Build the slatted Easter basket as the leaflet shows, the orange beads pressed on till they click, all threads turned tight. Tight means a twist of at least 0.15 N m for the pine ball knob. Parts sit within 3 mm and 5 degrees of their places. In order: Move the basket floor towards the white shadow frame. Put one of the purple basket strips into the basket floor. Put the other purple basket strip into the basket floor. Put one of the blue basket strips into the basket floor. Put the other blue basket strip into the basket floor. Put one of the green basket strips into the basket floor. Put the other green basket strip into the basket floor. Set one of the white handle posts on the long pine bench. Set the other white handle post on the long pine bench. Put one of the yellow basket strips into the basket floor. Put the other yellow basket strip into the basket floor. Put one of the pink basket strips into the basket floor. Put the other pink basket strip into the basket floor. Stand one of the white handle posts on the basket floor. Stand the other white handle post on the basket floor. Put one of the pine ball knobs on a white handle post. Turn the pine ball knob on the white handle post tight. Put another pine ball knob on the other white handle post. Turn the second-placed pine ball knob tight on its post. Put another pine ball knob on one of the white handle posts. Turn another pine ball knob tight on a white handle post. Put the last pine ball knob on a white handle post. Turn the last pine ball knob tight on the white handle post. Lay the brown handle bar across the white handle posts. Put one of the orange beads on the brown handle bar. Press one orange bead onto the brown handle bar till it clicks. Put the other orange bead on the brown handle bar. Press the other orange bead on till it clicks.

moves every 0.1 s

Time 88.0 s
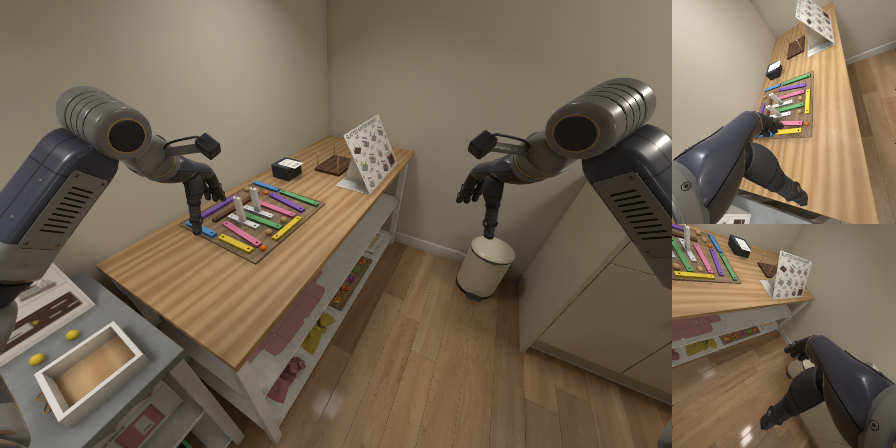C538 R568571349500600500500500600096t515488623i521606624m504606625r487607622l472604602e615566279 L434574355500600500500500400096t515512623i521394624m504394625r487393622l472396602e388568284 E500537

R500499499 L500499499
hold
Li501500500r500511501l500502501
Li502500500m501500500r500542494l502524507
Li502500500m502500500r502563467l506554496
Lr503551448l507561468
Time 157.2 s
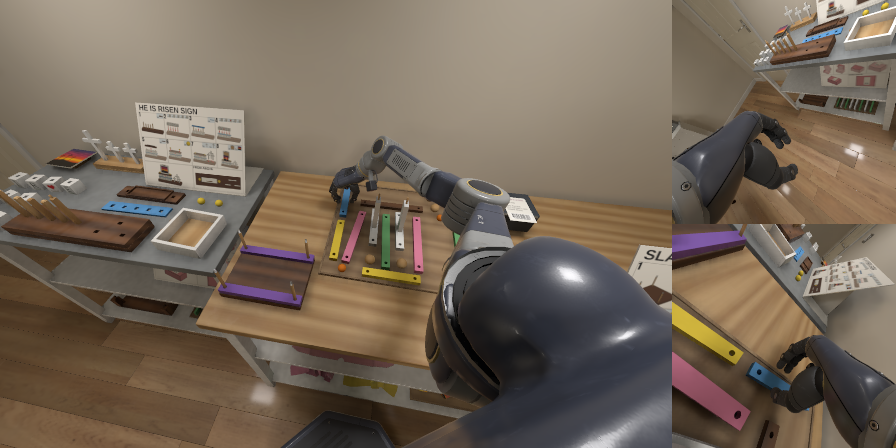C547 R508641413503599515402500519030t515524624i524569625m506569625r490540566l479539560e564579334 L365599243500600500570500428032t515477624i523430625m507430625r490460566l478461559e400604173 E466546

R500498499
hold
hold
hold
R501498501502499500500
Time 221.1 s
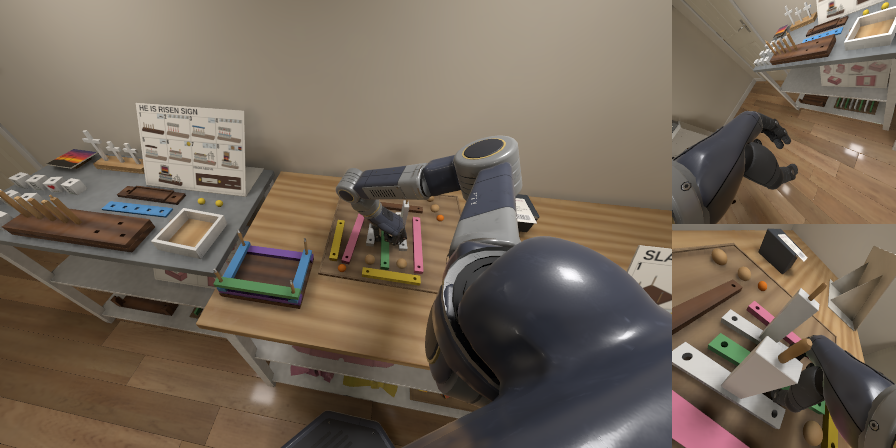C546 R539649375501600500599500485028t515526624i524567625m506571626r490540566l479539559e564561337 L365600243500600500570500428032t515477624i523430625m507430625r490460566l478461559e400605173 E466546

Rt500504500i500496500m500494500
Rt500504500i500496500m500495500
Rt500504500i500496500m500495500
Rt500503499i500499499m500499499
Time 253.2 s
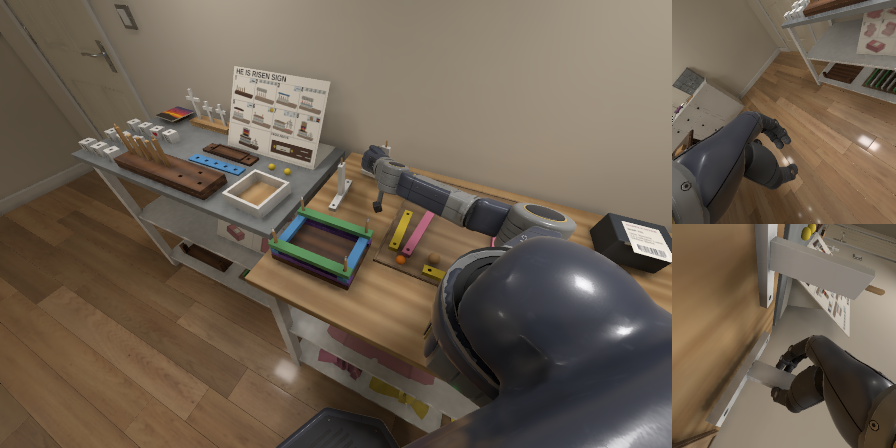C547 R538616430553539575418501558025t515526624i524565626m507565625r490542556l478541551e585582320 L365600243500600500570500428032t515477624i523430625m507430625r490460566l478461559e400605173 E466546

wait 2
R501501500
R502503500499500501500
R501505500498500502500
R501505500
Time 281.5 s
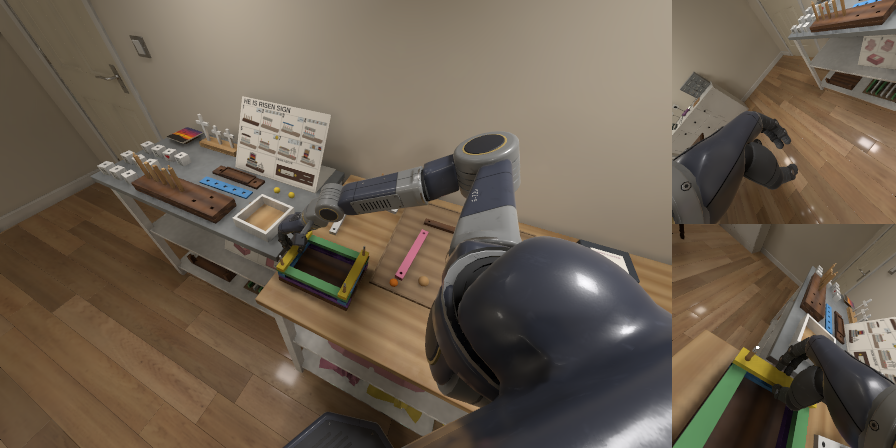C547 R470644363498600500410499544019t515530624i524563625m506563625r490543556l478542550e563559338 L365601243500600500570500428032t515477624i523430625m507430625r490460566l478461559e401606173 E466546

Rt500498500i500501500m500501500
Rt500497500i500503500m500503500
Rt500497500i500504500m500504500
Rt500495500i500506500m500506500r500499502l500499501
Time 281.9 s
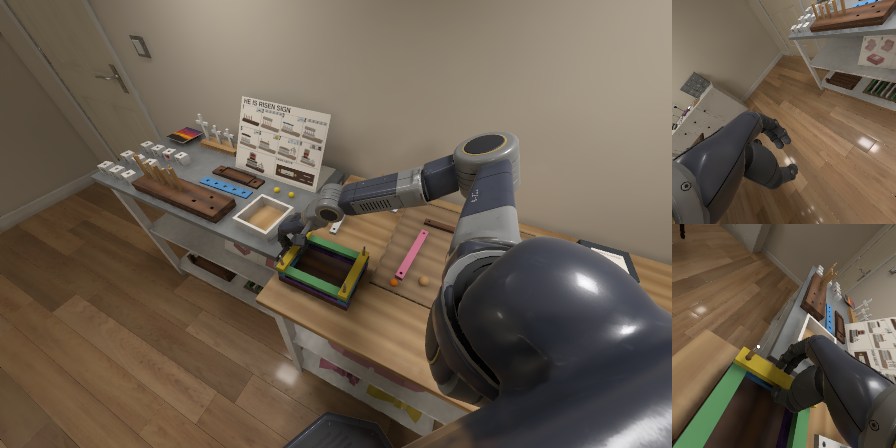C547 R470645363498600499410499544025t515526624i524566625m506566625r490543556l478542550e563559338 L365601243500600500570500428032t515477624i523430625m507430625r490460566l478461559e401606173 E466546

Rt500497500i500504500m500504500r500498506l501498505
Rr500498506l500499504
Rm501500500r500498504l501498504
Rr500500504l501499504
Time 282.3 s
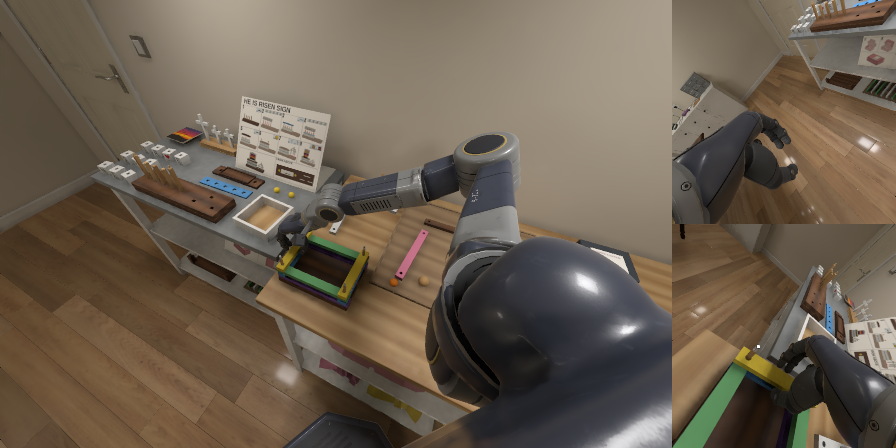C547 R470645363498600499410499544032t515523624i524570625m506570625r490540562l478539555e563559338 L365601243500600500570500428032t515477624i523430625m507430625r490460566l478461559e401606173 E466546

Rr500500504l501499504
Rl500501503
R501497500r500500502l500500502
R501492500
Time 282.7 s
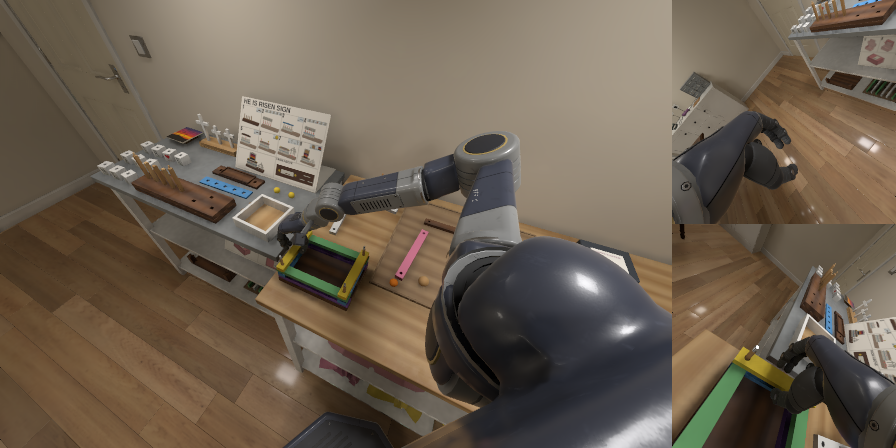C547 R470644363498600500410499544032t515523624i524570625m507570625r490540566l479539559e563559337 L365601243500600500570500428032t515477624i523430625m507430625r490460566l478461559e401606173 E466546

R502484499500501501500
R506476498500504500500
R516473497500510500500e512476492
R529475496500519500500e520476487
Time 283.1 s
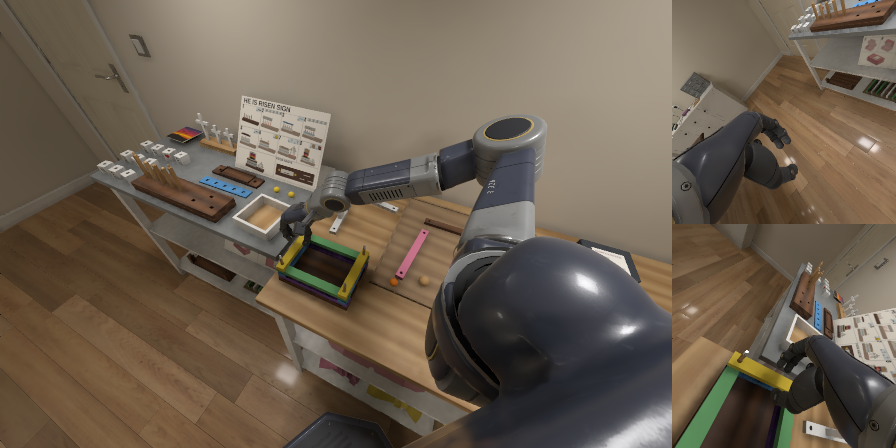C547 R475633362498600500416498554032t515523624i524570625m507570625r490540566l479539560e567551335 L365600243500600500570500428032t515477624i523430625m507430625r490460566l478461559e400605173 E466546

R542479494500527500500
R551482494500534500500
R556486493500538500500
R558490493500539500500e528499477
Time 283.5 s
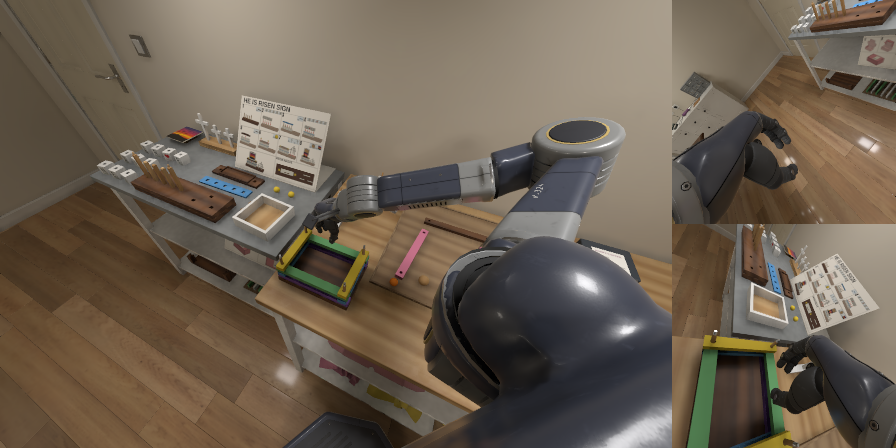C546 R494626360498600501448498585032t515523624i524570625m507570625r490540566l479539560e582548325 L365600243500600500570500428032t515477624i523430625m507430625r490460566l478461559e400605173 E466546

R558493494499539499500e523497479
R558496494499539499500e521499480
R559498493499539499500e518499481
R559498492499539499500e515499482
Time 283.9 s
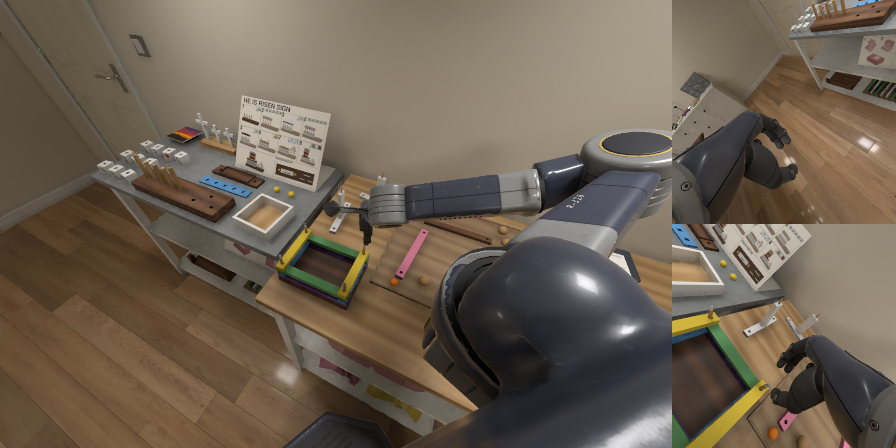C546 R523623358499600502512498599032t515523624i524570625m507570625r490540566l479539560e592547315 L365600243500600500570500428032t515477624i523430625m507430625r490460566l478461559e400605173 E466546

R559499492499540499500e512499484
R559500493499540499500e512500484
R559501493499540500500e513502482
R559502493499540500500e512503482
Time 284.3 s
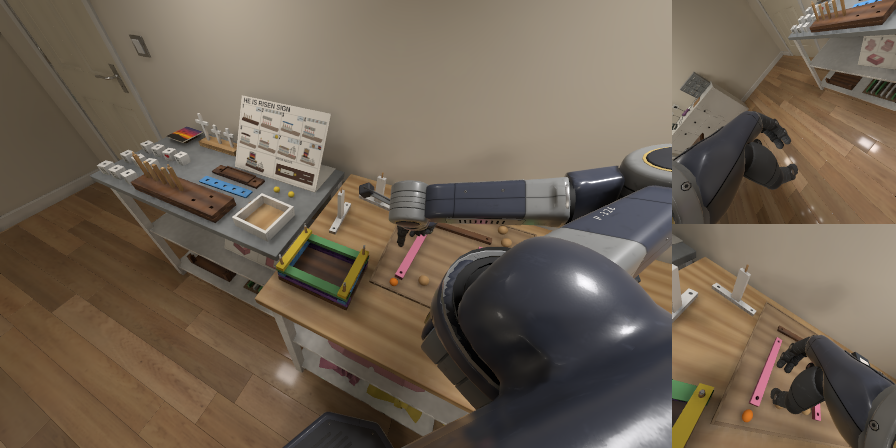C546 R548623355499600502566499575032t515523624i524570625m507570625r490540566l479539560e599547307 L365600243500600500570500428032t515477624i523430625m507430625r490460566l478461559e400605174 E466546

R560504493499539499500e512504482
R559504493498539499500e511505483
R558507492498539500500e508507485
R555513493499538500500e507510488
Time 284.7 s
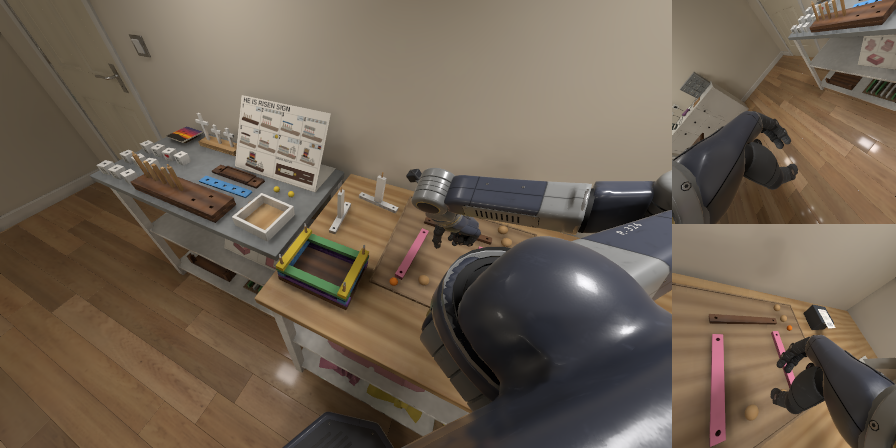C546 R574625352500600501597500525032t515523624i524570625m507570625r490540566l479539560e604549298 L365600243500600500570500428032t515477624i523430625m507430625r490460566l478461559e399605174 E466546

R552520494500535500500e506516491
R550527494500533500500e505522493
R547533494499531500500e503524497
R543534494499529500500e501524498
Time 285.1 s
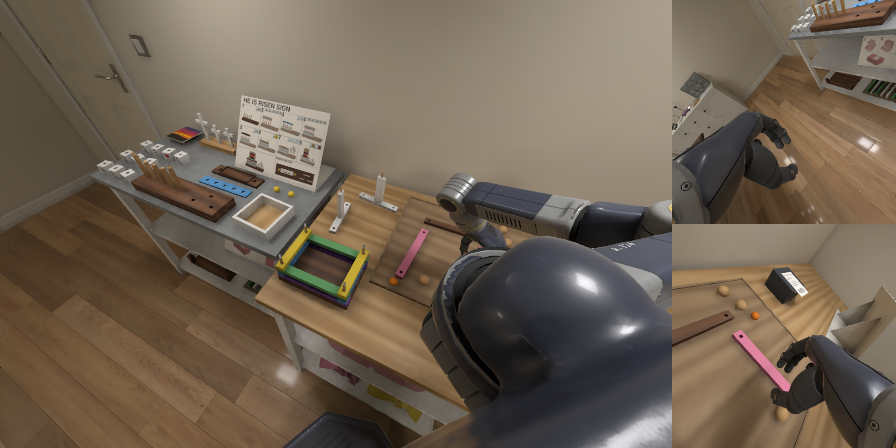C546 R593636350500600500598500481032t515523624i524570625m507570625r490540566l479539560e606558295 L365600243500600500570500428032t515477624i523430625m507430625r490460566l478461559e399605174 E466546

R536530495500524499500e500520500
R526526496500517499500
R515518498500510499500
R506510499
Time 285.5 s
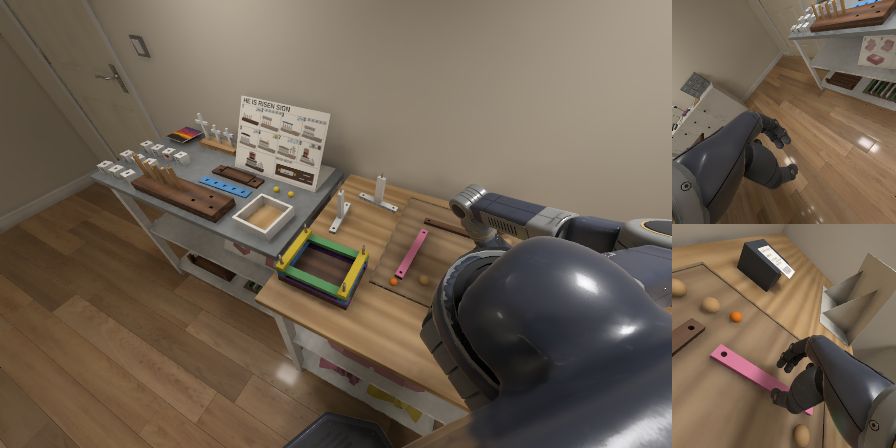C546 R605648348500600499589499455032t515523624i524570625m507570625r490540566l479539560e605566295 L365600243500600500570500428032t515477624i523430625m507430625r490460566l478461559e399605173 E466546

R501505499
R500501499501500500500
hold
hold
hold
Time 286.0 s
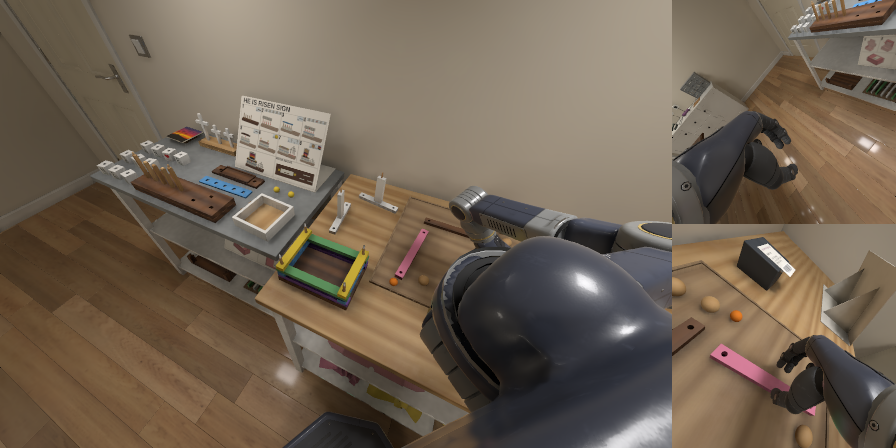C546 R605650349501600500589499454032t515523624i524570625m507570625r490540566l479539560e605567295 L365600243500600500570500428032t515477624i523430625m507430625r490460566l478461559e399605174 E466546

hold
R499504499
R499508499
R499511500
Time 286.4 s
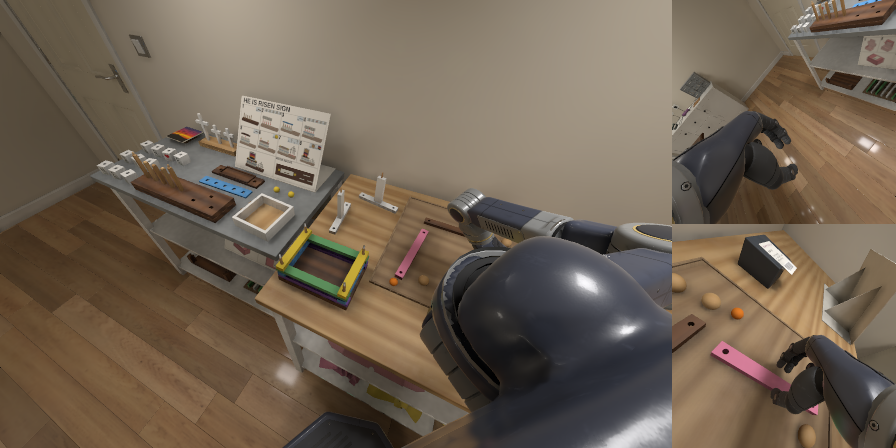C546 R605652349501600500589499454032t515523624i524570625m507570625r490540566l479539560e605568296 L365600243500600500570500428032t515477624i523430625m507430625r490460566l478461559e400605174 E466546

R500512500
R500511499
R500508499
R500505499
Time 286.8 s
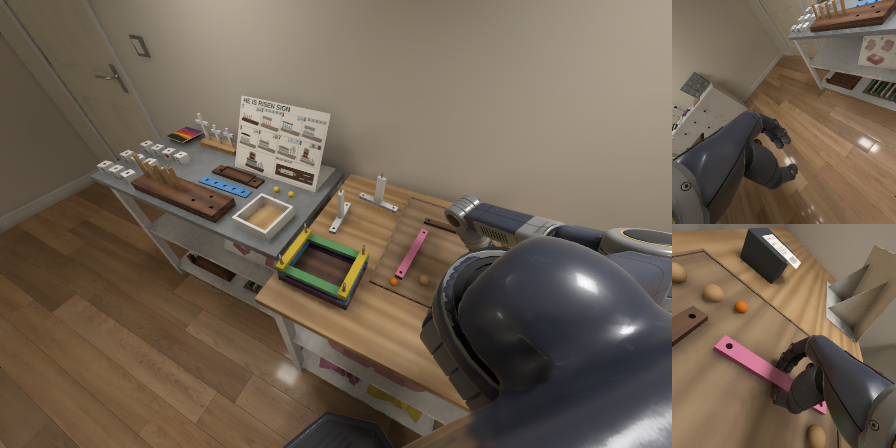C546 R604657349501600500589499454032t515523624i524570625m507570625r490540566l479539560e604572296 L365600243500600500570500428032t515477624i523430625m507430625r490460566l478461559e399605174 E466546

R501504499
hold
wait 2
Rt500505500i500494500m500495500
hold
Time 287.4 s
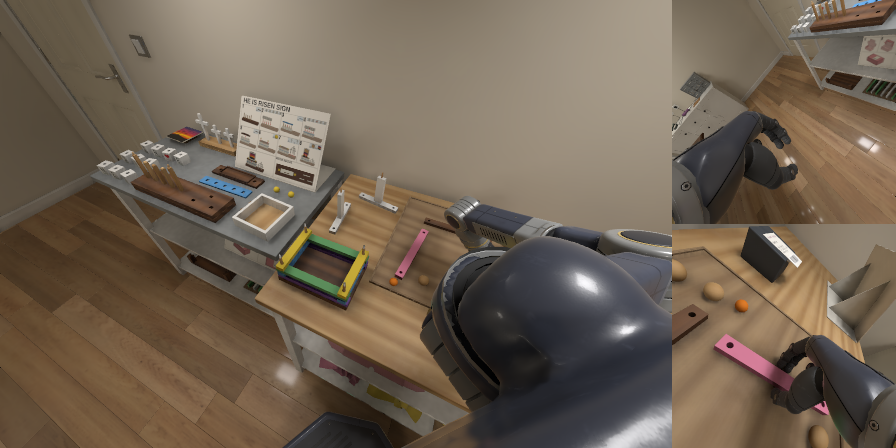C546 R605657349501600500589499454030t515524624i524569626m507569625r490540566l479539560e604572297 L365600243500600500570500428032t515477624i523430625m507430625r490460566l478461559e400605174 E466546

Ri500494500m500495500
Rt500504500i500494500m500495500
Rt500499500i500499500m500495500
R500500499t500501500i499498500m500499500
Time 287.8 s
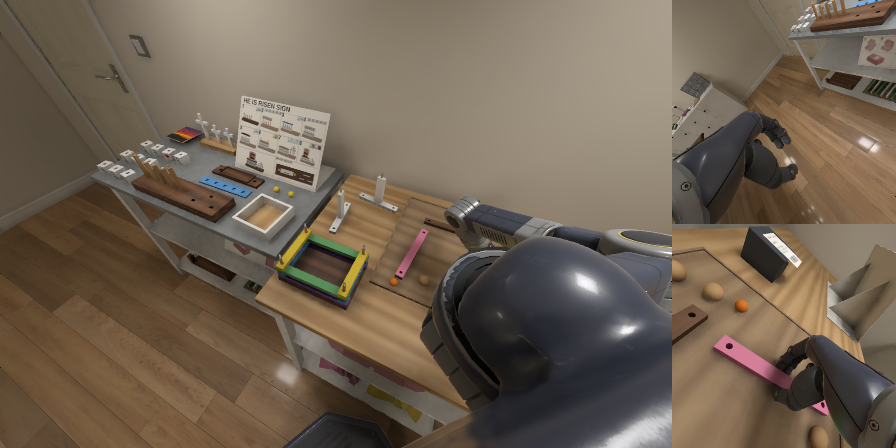C546 R605657349501600500589499454022t515526625i524563626m507563626r490540566l479539560e604572297 L365600243500600500570500428032t515477624i523430625m507430625r490460566l478461559e400605174 E466546

Rt501509497i499495498m500497498r500500499l500501499
Rt502518495i499491497m499494497r500500497l501500497
Rt502523493i498489496m499491496
Rr500500497l501501497
R500496499i498489496m500491496r500500497l501501497
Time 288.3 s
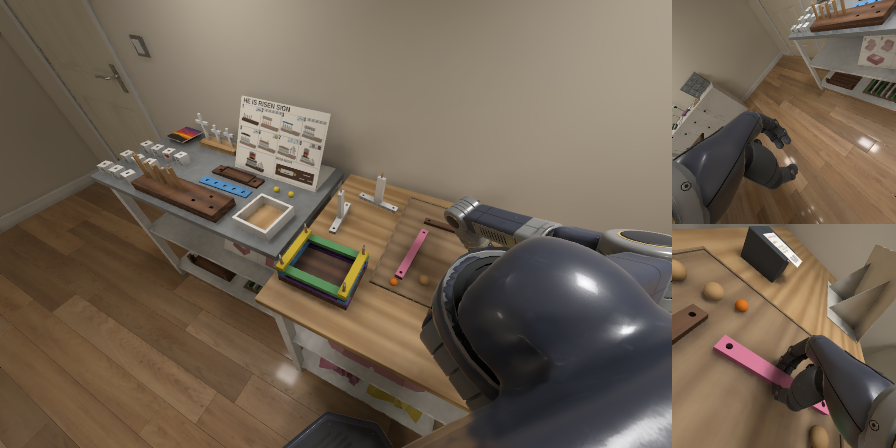C546 R605657349501600500589499454019t514529624i523563625m506563625r490540563l479539557e604572297 L365600243500600500570500428032t515477624i523430625m507430625r490460566l478461559e400605174 E466546

R498490499500499501500e502490499
R493480500500497501500r500500497l500500498
R485468501500494500500
R476459503500490500500r500501497l500500498
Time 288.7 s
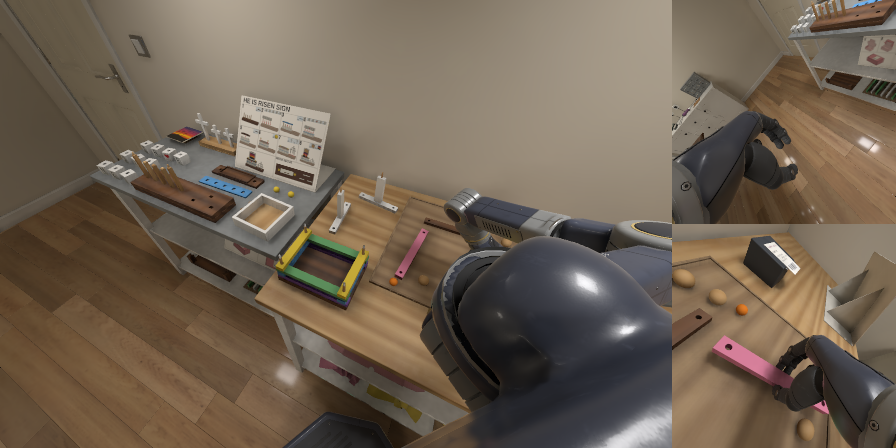C547 R601649349500600500591500459019t514529624i524562625m507563625r490540560l479540554e605567296 L365600243500600500570500428032t515477624i523430625m507430625r490460566l478461559e399605173 E466546

R469454505500486500500e498466507 Le500500500
R463454506500484500500e494457512
R459458506500482500500t503521493r500501498l500501499e491461513
R454467507500480500500e486465518
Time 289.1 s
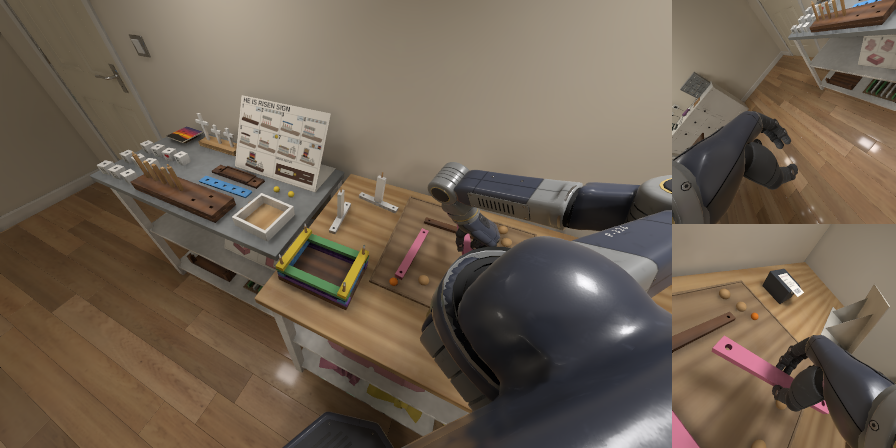C546 R585629352500600500598500481019t514529624i524562625m507563625r490541558l479540552e603551300 L365600243500600500570500428032t515477624i523430625m507430625r490460566l478461559e399605174 E466546

R448478508500478500500e482475524
R444488509500476501500r499501499l500501499e480489527
R442494509499475501500e479497529
R441497510500474500500e476501531
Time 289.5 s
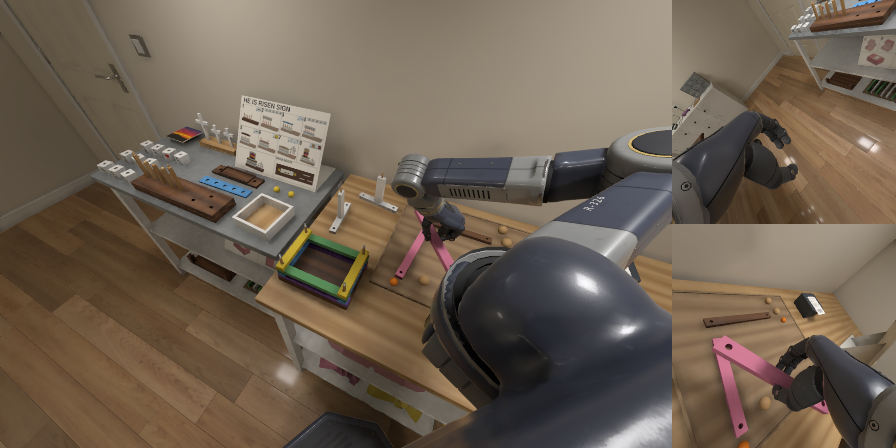C546 R561623356500600500598500517019t514529624i524562625m507563625r490542556l478542551e594544312 L365600243500600500570500428032t515477624i523430625m507430625r490460566l478461559e400605174 E466546

R440499510500474500500e473503532
R440501509500474501500e471504530
R440502509500474501500e467504529
R440503509500474501500e465505527
